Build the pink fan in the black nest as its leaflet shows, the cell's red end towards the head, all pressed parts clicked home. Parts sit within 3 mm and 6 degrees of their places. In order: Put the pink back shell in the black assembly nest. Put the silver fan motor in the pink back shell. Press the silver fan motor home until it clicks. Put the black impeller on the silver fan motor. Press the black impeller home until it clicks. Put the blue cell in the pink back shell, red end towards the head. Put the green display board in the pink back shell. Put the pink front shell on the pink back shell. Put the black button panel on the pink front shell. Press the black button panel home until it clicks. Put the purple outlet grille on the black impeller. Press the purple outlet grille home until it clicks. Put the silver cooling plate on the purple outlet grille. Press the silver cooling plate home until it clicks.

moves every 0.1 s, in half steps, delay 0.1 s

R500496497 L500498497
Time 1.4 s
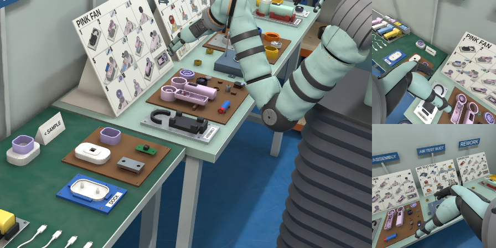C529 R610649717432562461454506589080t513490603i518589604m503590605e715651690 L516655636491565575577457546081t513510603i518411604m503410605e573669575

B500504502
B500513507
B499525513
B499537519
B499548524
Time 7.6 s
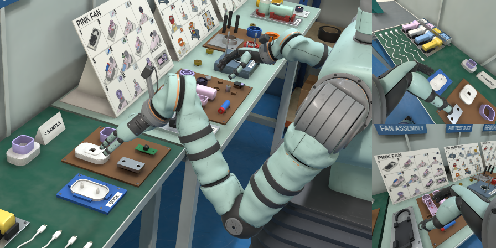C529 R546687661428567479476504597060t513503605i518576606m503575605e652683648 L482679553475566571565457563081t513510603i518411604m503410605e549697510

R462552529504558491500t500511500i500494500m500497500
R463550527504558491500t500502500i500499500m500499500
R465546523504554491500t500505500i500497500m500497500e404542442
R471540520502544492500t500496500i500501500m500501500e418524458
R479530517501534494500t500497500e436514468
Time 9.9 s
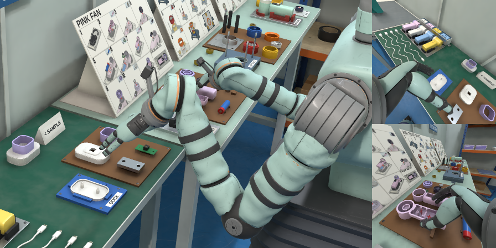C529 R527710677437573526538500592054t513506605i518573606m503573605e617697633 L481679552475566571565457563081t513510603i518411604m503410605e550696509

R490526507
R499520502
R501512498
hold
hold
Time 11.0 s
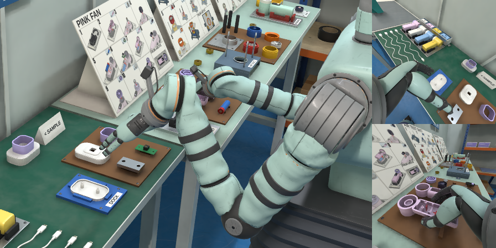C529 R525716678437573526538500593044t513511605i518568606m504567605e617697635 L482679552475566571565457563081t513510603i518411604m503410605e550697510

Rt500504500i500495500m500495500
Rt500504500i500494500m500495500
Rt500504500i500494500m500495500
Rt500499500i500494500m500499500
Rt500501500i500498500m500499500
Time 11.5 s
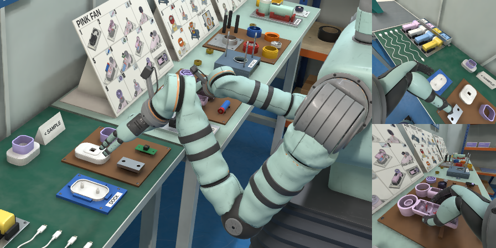C529 R525716678437573526538500593033t513515605i518561606m504561606e617697635 L482679552475566571565457563081t513510603i518411604m503410605e550697510

Rt500508499i500496499m500498499
Rt501516497i500493498m500495498
Rt501519496i500490497m500494498
Rt501517496
Rt501517496i499489497m500493498
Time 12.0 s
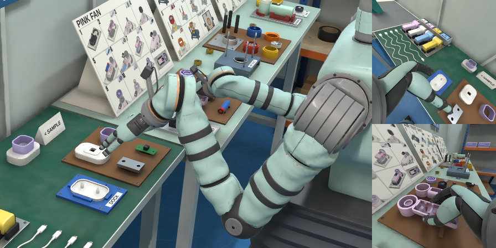C529 R525716678437573526538500593030t513516604i518559605m503560605e617697635 L482679552475566571565457563081t513510603i518411604m503410605e550697510

hold
hold
R501482498
R502468496
R500458487
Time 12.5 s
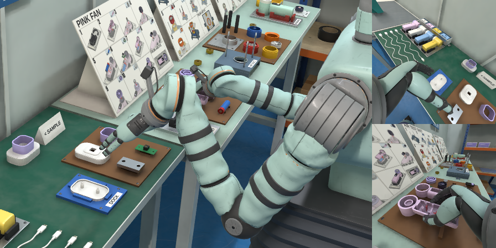C529 R525714678437573526538500593030t513517604i517559605m503559605e616697635 L482679552475566571565457563081t513510603i518411604m503410605e550697510

R497454472e484504486
R495460449e480508473
R491470430e478512457
R489482415500502500500e476512447
R488492408e479512442
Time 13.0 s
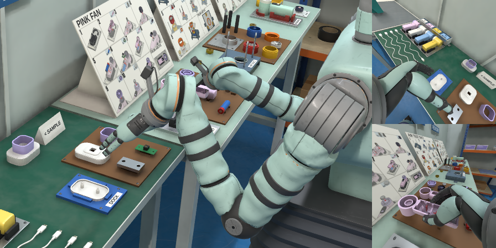C529 R523704665437573526538500592029t513517604i517559605m503559605e611699625 L482679552475566571565457563081t513510603i518411604m503410605e550696510

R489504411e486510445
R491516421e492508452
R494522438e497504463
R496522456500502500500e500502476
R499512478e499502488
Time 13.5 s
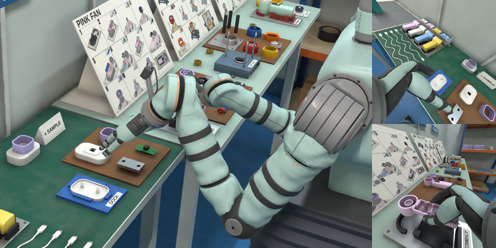C529 R521708644437573527539500592029t513517604i517559605m503559605e609701613 L481679552475566571565457562081t513510603i518411604m503410605e550696509

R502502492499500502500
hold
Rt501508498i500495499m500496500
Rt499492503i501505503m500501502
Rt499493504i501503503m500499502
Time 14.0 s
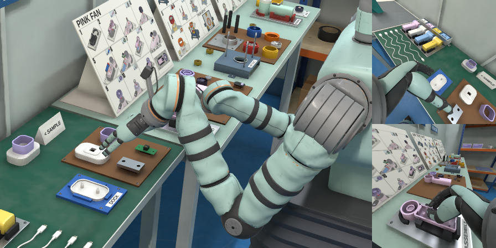C529 R520709643437573527540501592004t514533601i517548602m503552604e609701613 L482679552475566571565457563081t513510603i518411604m503410605e550697510

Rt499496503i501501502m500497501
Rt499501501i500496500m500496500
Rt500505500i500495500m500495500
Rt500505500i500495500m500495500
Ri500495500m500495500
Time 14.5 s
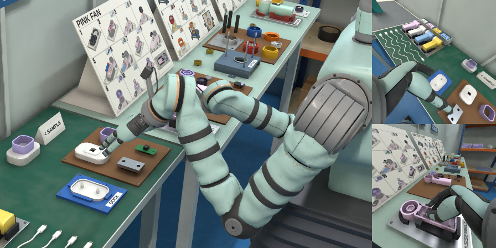C529 R520709643437573527539501592006t513529604i518548605m503549605e609701613 L482679552475566571565457563081t513510603i518411604m503410605e550697510

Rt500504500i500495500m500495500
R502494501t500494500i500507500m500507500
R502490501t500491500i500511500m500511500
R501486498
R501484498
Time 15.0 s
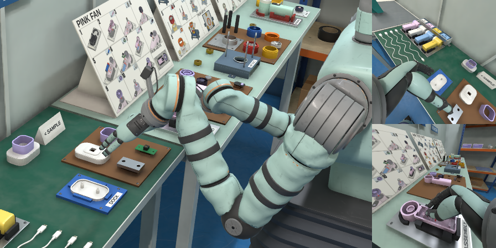C529 R520708643437573527539501592013t513527604i518551605m503552605e609701612 L482679552475566571565457563081t513510603i518411604m503410605e550697510

R502486501
hold
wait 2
Rt500499500i500502500
Rt499493501i499509501m500495497
Rt499481502i497521502m501484482
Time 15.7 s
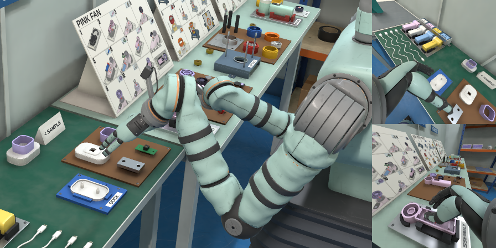C529 R520706643437573527539501592020t513523604i518556606m503556605e608701612 L482679552475566571565457563081t513510603i518411604m503410605e550697510

Rt500472500i496528499m501482468
Rt501473498i496524497m501487467
Rt501482497i499514496m500495477
Ri498507498m500499487
Rm500500494
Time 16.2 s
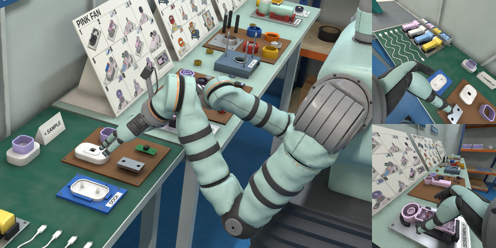C529 R520706643437573527539501592057t513492604i514587604m505536567e608701612 L482679552475566571565457563081t513510603i518411604m503410605e550697510

hold
Rm501500499
R505496503t500503501i500492502
R518490517500498500500t500508501i500486502
R536484537502496501500t500511501i500484501
R552478553502494501500t500512500i500488500e549500541
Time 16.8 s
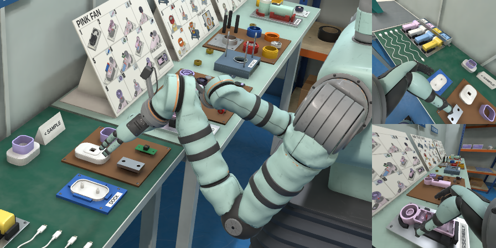C529 R523705646436573526538501592050t513495605i513579606m505536563e612702615 L481679552475566571565457562081t513510603i518411604m503410605e550697510

R563476564501494503500t500511500i500490500e560498550
R567478569501494503500t500511500i500488500e569494552
R570484572502494501500t500513500i500489500e575488552
R569488574502494501500t500511500i500495500e581478553
R569494574501494503500t500505500e586472553
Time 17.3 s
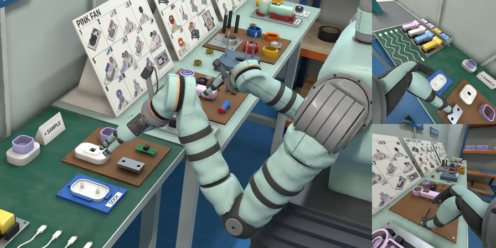C529 R540701664434571523533500595024t513512605i513561606m505536563e632699629 L482679552475566571565457562081t513510603i518411604m503410605e550696510

R572496573501494503500i501494499m500500499e591464551
R572498573502494501500t499500500i500498500e591456547
R570500572502494501500t500502499i500497499e588446543
R566502571501494503500t500509498i500493498m500500499e582442536
R564508565501494503500t500503500i500501500m500500501e576442527
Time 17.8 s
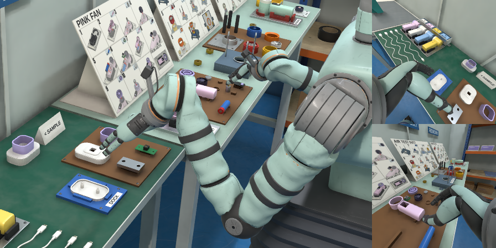C529 R559701685431570519526500596017t513517604i513558605m505536562e657686642 L482679553475566571565457562081t513510603i518411604m503410605e550697510

R561512559502494501500t500504500i500498500m500501500e564446519
R550510550502496501500t500498501i500505501m500500501e547456513
R536508537
R518504517
R505498503500500500500
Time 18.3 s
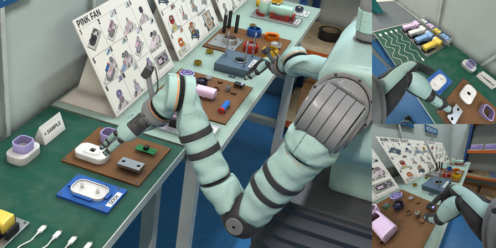C529 R572704699429569516522500597015t513520604i513559605m505536562e668676645 L482679553475566571565457563081t513510603i518411604m503410605e549696509

hold
hold
hold
R499498497
R488504501
R475512506
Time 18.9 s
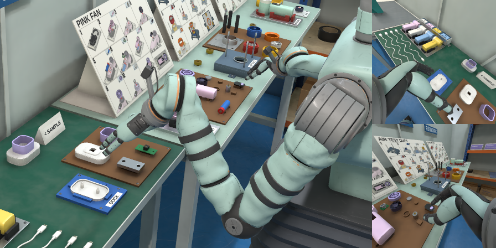C529 R572705699429569516522500597016t513519605i513559605m505536563e667676645 L482679553475566571565457563081t513510603i518411604m503410605e549696509

R463518509
R457522513
R457526511502498501500e458518514
R465526508e464514510
R478524505e472512503
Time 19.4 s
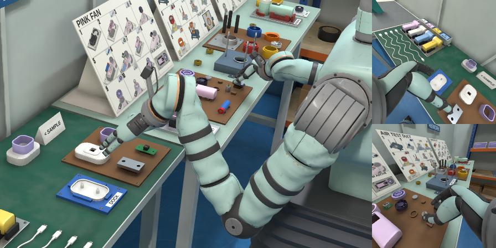C529 R561712703429569516522499598016t513519605i513559605m505536563e656682648 L482679553475566571565457563081t513510603i518411604m503410605e549697510

R488522501
R496520498
R501514498
hold
R501498498
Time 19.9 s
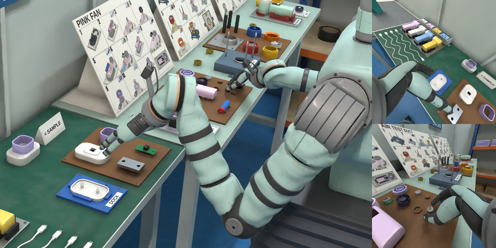C529 R559718703429569516522499598016t513519605i513559605m505536563e654684647 L482679553475566571565457563081t513510603i518411604m503410605e550696509

Rt500504500i500498500
Rt500506500i500496500
hold
Rt500505500i500496500
Rt500504500i500496500
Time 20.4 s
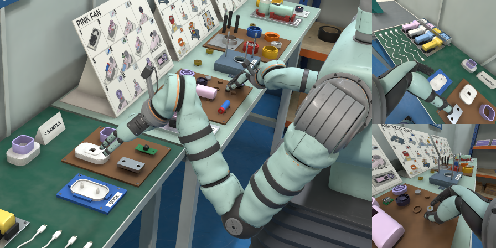C529 R558718703429569516522499598008t513525605i513556605m505536563e654684647 L482679553475566571565457563081t513510603i518411604m503410605e550696509

Rt500504500i500496500
Rt500505500i500496500
Rt500501500i499500500
Rt500504498i500496498m500500499
Rt500508497i501492497m500500497
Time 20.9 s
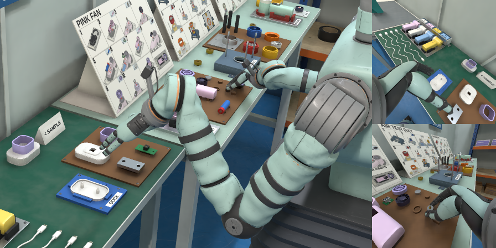C529 R558718703429569516522499598004t513528605i513553605m505536562e654684647 L482679553475566571565457563081t513510603i518411604m503410605e550696509

Rt500509497i501491497
Rm500500497
Rm500500497
hold
Rm500500497
hold
